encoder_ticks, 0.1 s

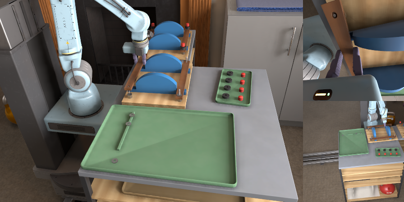R joints -21 -3 -4 136 -4 54 85, 328 109 76, -1 14 -99, 100 1 -1, 27. Torso joints 239. Base. Camera 638 -971 654, -21 79 -58, 98 21 -6
1809,2015,2003,3591,2007,2657,3016,27,239,0,0,2048

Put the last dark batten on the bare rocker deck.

1810,2034,2003,3613,2029,2612,3017,0,239,0,0,2048
